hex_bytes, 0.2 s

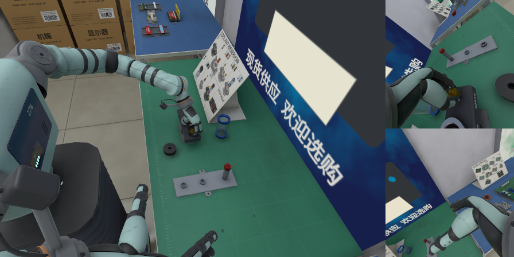R -13 273 107, 27 48 83, 82 33 -46, 81, tips 13 -10 103, 18 89 104, 3 90 105. L 18 714 636, 0 100 0, -76 -1 65, 15, tips 14 -25 104, 20 -53 105, 4 -53 104. Base. Camera 801, 2 74 67, 100 -3 0

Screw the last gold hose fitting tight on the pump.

7FF8047FE8008008000008008008008008008008008008007F97FA7FC8047EFCE5FEC800800800800800800800800800800800800
